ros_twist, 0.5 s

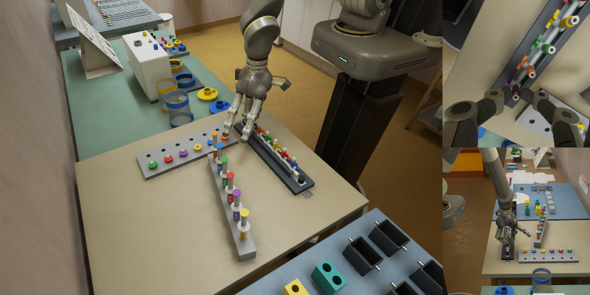R 420 41 83, 1 0 -100, 78 63 1, 10, tips 0 -18 176, 30 124 157, 0 15 179, -30 125 157. Base. Camera 727 634 599, -22 -68 -70, -94 34 -4

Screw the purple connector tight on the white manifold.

twist: {linear: {x: 0.000, y: -0.001, z: 0.000}, angular: {x: 0.00, y: 0.00, z: -0.47}}
gripper: {position: 0.000}
thumb: {thumb_x: 0.000, thumb_y: 0.028, thumb_z: -0.014}
index: {index_x: 0.000, index_y: -0.017, index_z: 0.014}
middle: {middle_x: 0.000, middle_y: -0.043, middle_z: -0.024}
ring: {ring_x: 0.000, ring_y: -0.013, ring_z: 0.011}
cmd_vel: {linear: {x: 0.000, y: 0.000}, angular: {z: 0.000}}
